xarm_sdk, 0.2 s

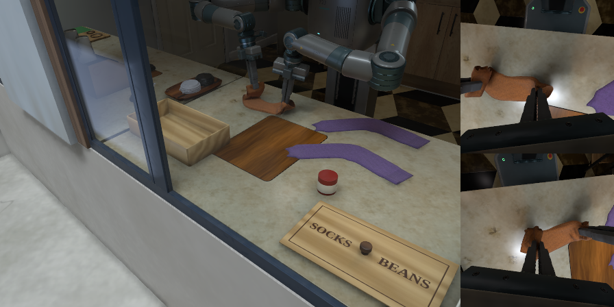R 461 -158 73, 4 21 -98, 34 92 21, 7. L 462 2 51, -2 -16 -99, -28 95 -15, 4. Base. Camera 1572 798 726, -58 -59 -56, -68 73 -6
right.set_servo_cartesian([460.9, -158.2, 72.7, 167.7, -2.3, 160.4])
right.set_gripper_position(43)
left.set_servo_cartesian([461.5, 2.3, 51.2, -171.3, -3.9, -164.2])
left.set_gripper_position(25)
base.move(0.0, 0.0, 0.0)

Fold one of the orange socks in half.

right.set_servo_cartesian([474.3, -124.8, 51.5, 162.8, -1.2, 167.0])
right.set_gripper_position(34)
left.set_servo_cartesian([460.9, 1.1, 51.1, -168.4, -5.1, -164.4])
left.set_gripper_position(0)
